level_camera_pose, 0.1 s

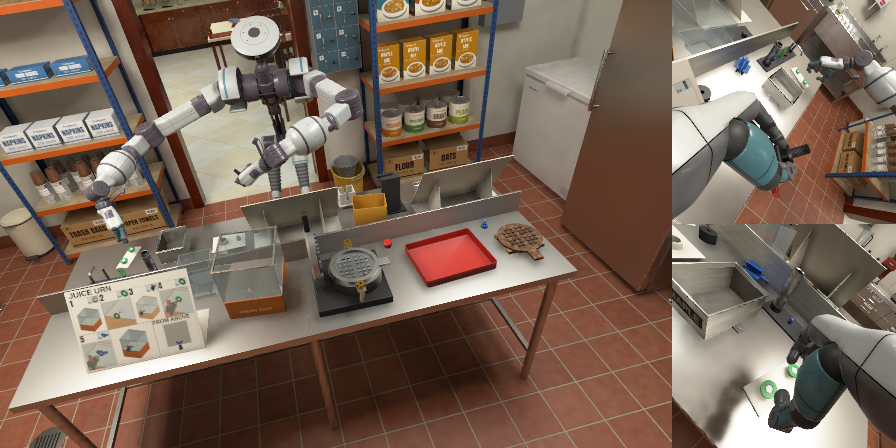R -1131 1105 1466, 0 100 0, 50 0 -87, 28, tips 24 25 133, 25 92 135, 8 54 93. L -535 898 1593, -51 43 74, 60 -44 67, 10, tips 22 -36 153, 23 -77 154, 9 -56 78. Base. Camera 1191, -7 61 79, 99 11 0
R217776617500600500550500413028t500500500i500500500m500500500 L366725648449543574560456567010t500500500i500500500m500500500 B500500500

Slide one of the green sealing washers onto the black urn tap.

R217777616500600500550500413028i499500500 L366721647438534571553451569000t501491498i501509498m500499499
